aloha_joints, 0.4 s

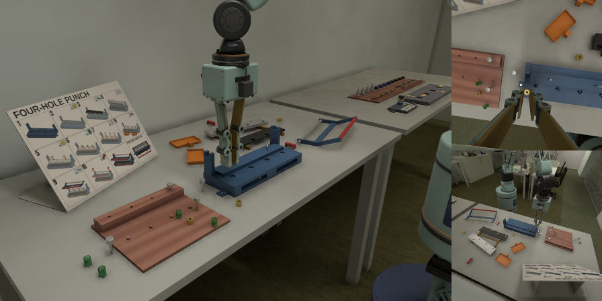R joints 42 36 106 1 38 47, 590 -494 108, 2 0 -100, -100 0 -2, 14. Torso joints 37. Base. Camera 1211 102 486, -66 -65 -39, -70 71 0
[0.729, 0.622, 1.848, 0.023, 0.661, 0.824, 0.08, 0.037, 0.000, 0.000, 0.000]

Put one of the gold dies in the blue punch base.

[0.757, 0.641, 1.883, -0.002, 0.621, 0.816, 0.06, 0.037, 0.000, 0.000, 0.000]
